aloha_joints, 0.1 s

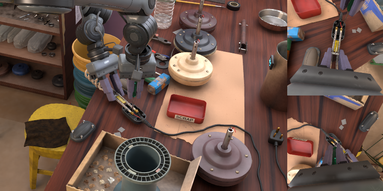R joints 97 -5 -120 74 -62 15 57, 501 42 102, 0 0 -100, -92 -39 0, 13. L joints 70 47 -118 118 -7 -42 -91, 431 102 22, 53 -36 -77, -57 -82 0, 25. Torso joints 487. Camera 642 -720 782, -11 74 -66, 97 23 9
[1.214, 0.828, -2.063, 2.056, -0.120, -0.733, -1.589, 0.27, 1.690, -0.081, -2.090, 1.283, -1.089, 0.259, 0.999, 0.13, 0.487]

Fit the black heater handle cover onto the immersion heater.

[1.214, 0.826, -2.063, 2.053, -0.123, -0.728, -1.590, 0.00, 1.736, -0.104, -2.165, 1.303, -1.013, 0.313, 0.605, 0.00, 0.487]
